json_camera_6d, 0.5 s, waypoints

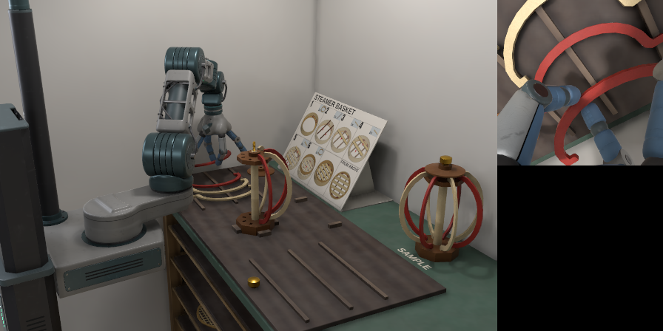R -108 -20 1974, 4 94 35, -56 -27 78, 9, tips 0 -13 158, 116 0 145, 0 15 158, -110 0 149. Base. Camera 753, -2 -94 -35
{"arm": {"position": [-0.108, -0.020, 1.974], "rotation": [-0.830, 0.223, -0.511, -0.557, -0.273, 0.784], "gripper": 0.009, "thumb": [0.000, -0.013, 0.158], "index": [0.116, 0.000, 0.145], "middle": [0.000, 0.015, 0.158], "ring": [-0.110, 0.000, 0.149]}, "base": [0.000, 0.000, 0.000]}

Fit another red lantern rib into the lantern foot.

{"arm": {"position": [-0.156, -0.044, 1.879], "rotation": [-0.250, 0.499, -0.830, -0.912, 0.166, 0.374], "gripper": 0.000, "thumb": [0.000, -0.008, 0.156], "index": [0.116, 0.000, 0.145], "middle": [0.000, 0.008, 0.155], "ring": [-0.111, 0.000, 0.148]}, "base": [0.000, 0.000, 0.000]}
